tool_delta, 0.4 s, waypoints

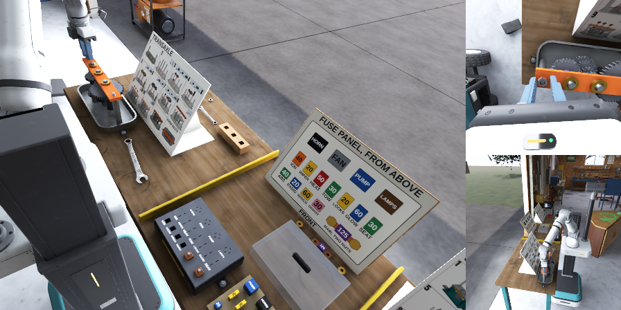R -499 604 1067, 0 100 0, 74 0 -67, 26. Base. Camera 774, 9 71 70, 99 -13 0

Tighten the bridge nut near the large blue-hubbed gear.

R499500500500499550487 B500500500
